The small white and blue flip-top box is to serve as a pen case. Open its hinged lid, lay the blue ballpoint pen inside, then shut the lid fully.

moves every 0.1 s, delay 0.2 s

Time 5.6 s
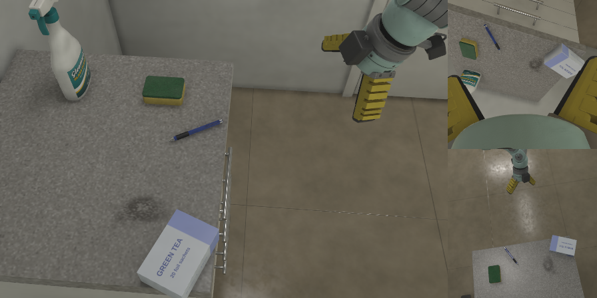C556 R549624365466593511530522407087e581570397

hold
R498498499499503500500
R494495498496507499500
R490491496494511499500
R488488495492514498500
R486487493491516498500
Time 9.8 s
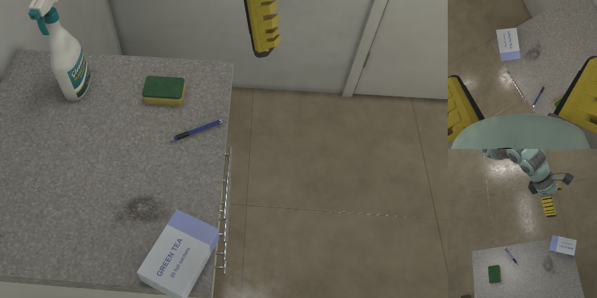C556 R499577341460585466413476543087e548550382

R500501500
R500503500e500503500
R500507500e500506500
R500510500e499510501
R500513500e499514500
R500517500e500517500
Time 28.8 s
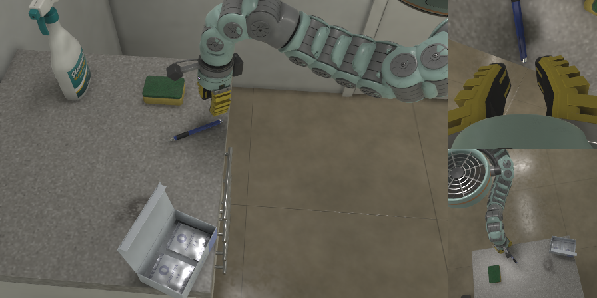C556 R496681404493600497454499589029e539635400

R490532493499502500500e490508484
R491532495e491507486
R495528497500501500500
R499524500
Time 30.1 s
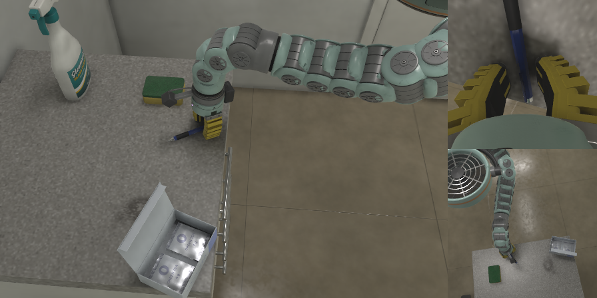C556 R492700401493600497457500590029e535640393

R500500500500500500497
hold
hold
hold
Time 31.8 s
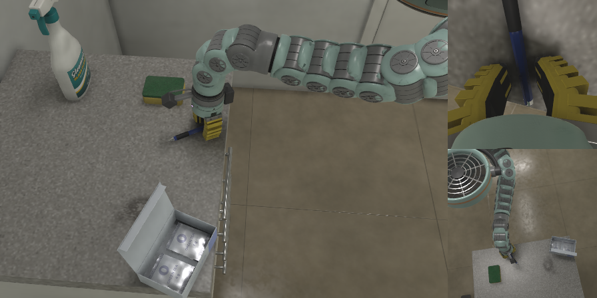C556 R492700401493600497457500590024e535641393

R501506500500500500490
R501506500500500500490
R501506500500500500490
R501506500500500500491
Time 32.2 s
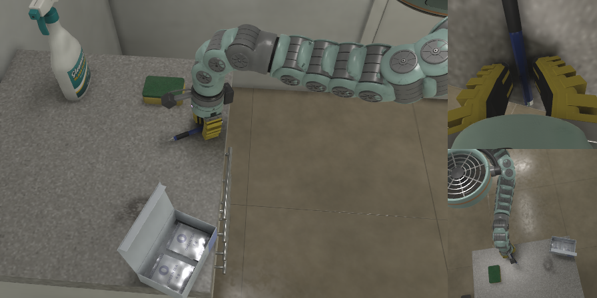C556 R492700401493600497457500590020e535641393

hold
hold
R502505500500500500497
hold
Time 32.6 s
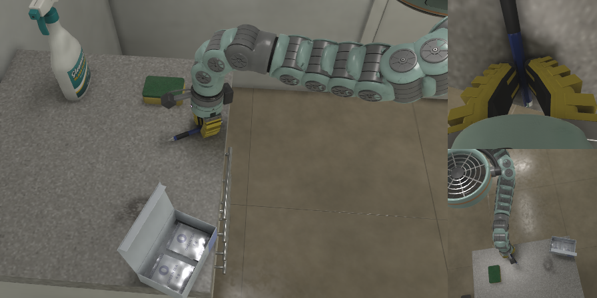C556 R492701402493600497457500590008e534640393

hold
hold
R502500500
R502494499
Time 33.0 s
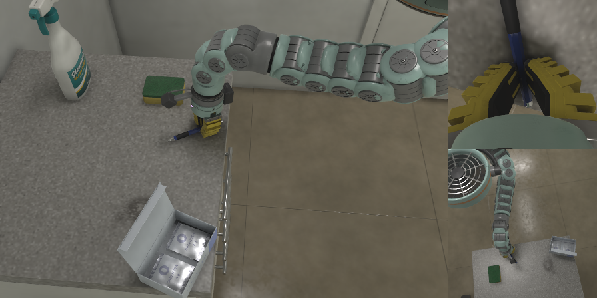C556 R492701402493600497457500590007e534641393

R501489499
R499484500
R499478500
R500472498500499500500
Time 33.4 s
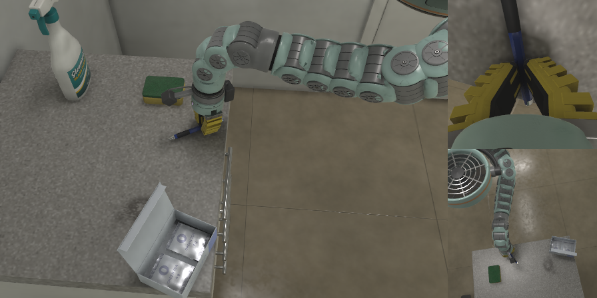C556 R492697401493600497457500590005e535640393

R497467491500498501500e499480492
R494465483500497501500e497475484
R491463474500496502500e495472477
R489462468501495503500e493471471
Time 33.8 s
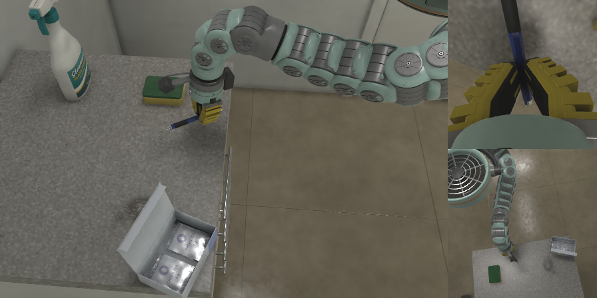C556 R491685399492600497456500590004e535634392

R488463463500494503500e494472471
R490467459499493503500
R492473456499493503500
R495479452498494503500
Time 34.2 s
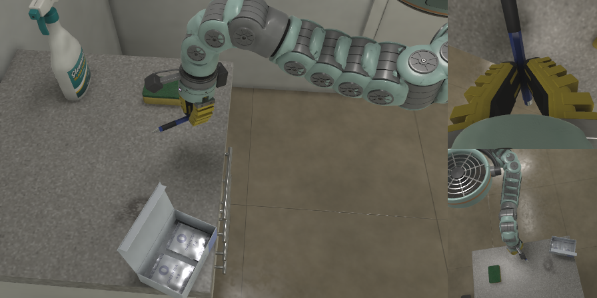C556 R487670386488599496449498586004e533623382

R497485449496494504500
R499492448494494504500
R501499448493494504500
R503505447493494504500
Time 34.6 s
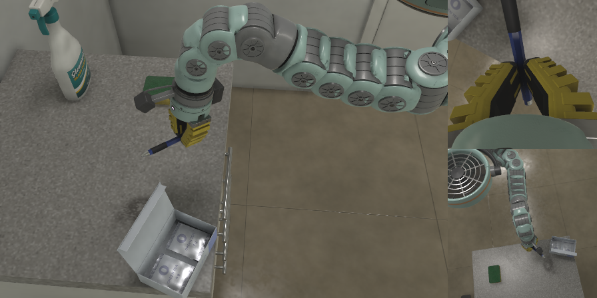C556 R485662366483598491441498581004e534618371

R507513449492495504500
R510519452491496504500
R510521458491497504500e513524491
R510522462491497503500e509529499
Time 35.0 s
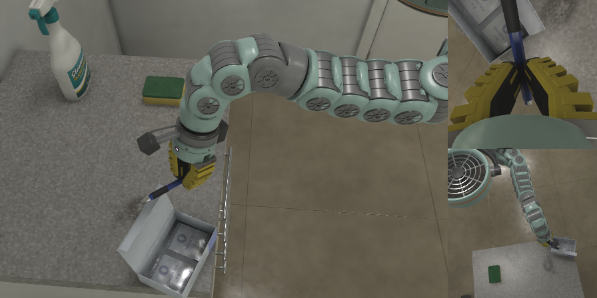C556 R487665344480596479435503576004e537620361

R508520471493498502500e506527503
R506515479495499502500e504520502
R503507489497499501500
R501503497
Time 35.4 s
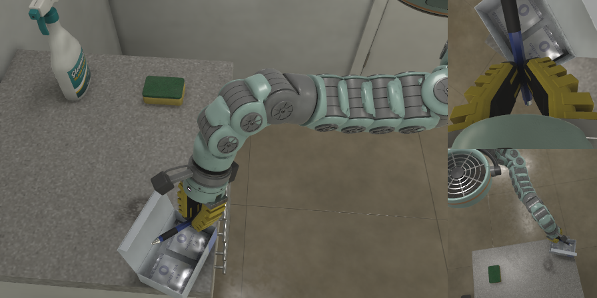C556 R491674330477592468433509573004e541630359

hold
hold
R492509501
R485518501499501500500
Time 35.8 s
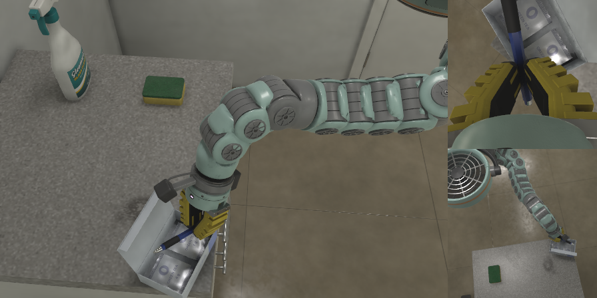C556 R492675328477591466432510573004e542633360

R483522500
R487522501
R492520501
R496520502
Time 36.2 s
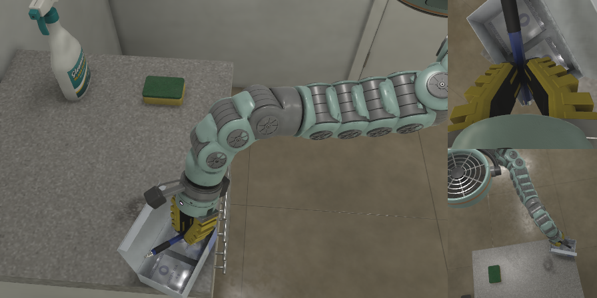C556 R487682328477591466433511573004e539633357

R499518501
R499516500500500501500
R499512500
R500509501
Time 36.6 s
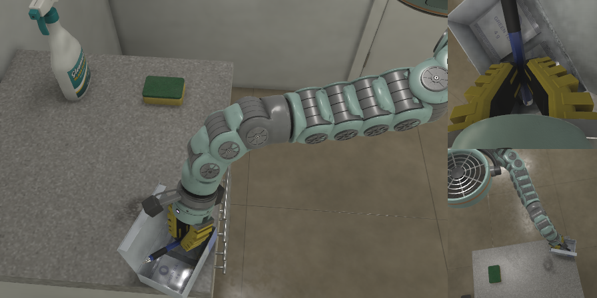C556 R485690329477591466433511573004e537635357

R500507500
R500507500
R499507500
R500507500500500500507
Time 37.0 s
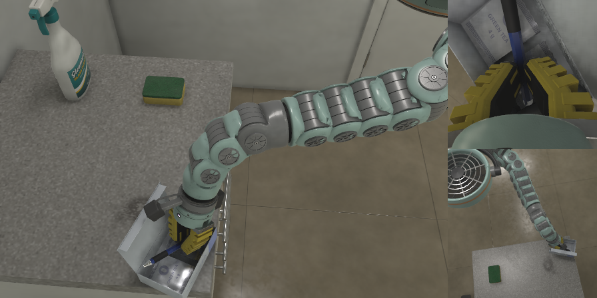C556 R485694329476591466433510573004e536637357

R500505500
hold
hold
hold
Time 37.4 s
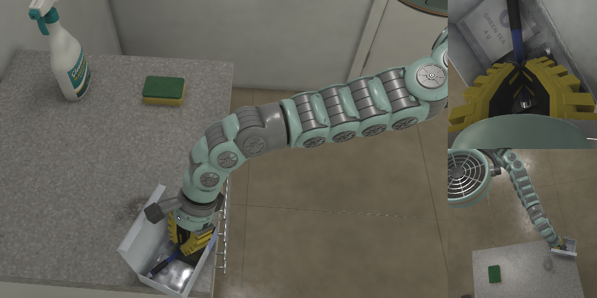C556 R485696329476591466433510573000e536637357

hold
hold
hold
R502490499
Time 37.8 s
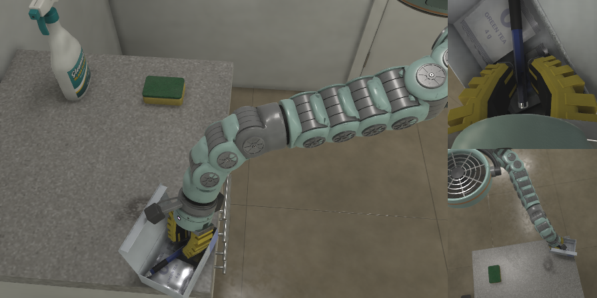C556 R485696329476591466433510573015e536637357

R504480498501500500529
R506476496502499502500
R508479495502497504500
R512484492504494506500
